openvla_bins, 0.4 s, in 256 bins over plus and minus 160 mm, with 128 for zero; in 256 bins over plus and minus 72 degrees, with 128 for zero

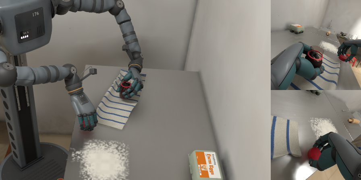R -190 132 1401, -8 79 61, 64 51 -57, 36, tips 15 21 124, 22 71 125, 4 73 125, -13 66 121, -28 68 109. L -55 11 1531, -62 75 -24, -62 -29 73, 25, tips 24 -26 123, 22 -65 123, 3 -67 124, -11 -44 55, -22 -42 50. Camera 1010, 8 -78 -61

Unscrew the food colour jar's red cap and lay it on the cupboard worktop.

130 139 132 129 121 124 57 127 115 131 129 135 130 128 133 129 128 128 128 128 128 128 128 128 128 128 128 128 26 128 128 128 128 128 128 128 128 128 128 128 128 128 128 128
